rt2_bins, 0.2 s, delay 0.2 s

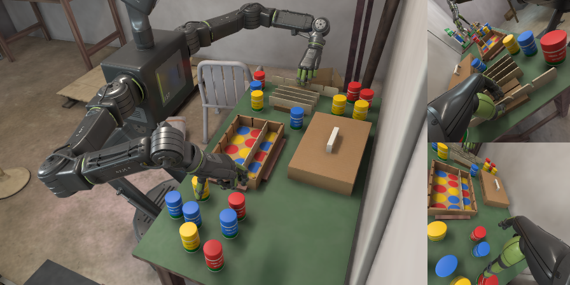R 452 -360 182, 0 0 -100, 65 76 0, 96, tips 15 -12 123, 24 105 124, 6 106 125, -10 40 67, -22 39 60. L 468 391 51, -1 -6 -100, 10 99 -6, 13, tips 15 -33 124, 23 -61 125, 7 -61 125, -10 -40 66, -21 -39 60. Base. Camera 750 -857 821, -39 65 -65, 89 44 -10

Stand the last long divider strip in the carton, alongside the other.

0 128 128 128 128 128 128 0 128 128 128 128 128 128 128 128 128 128 128 128 128 128 128 128 128 127 128 128 128 220 128 128 128 128 128 128 128 128 128 128 128 128 128 128 128 128 128 128
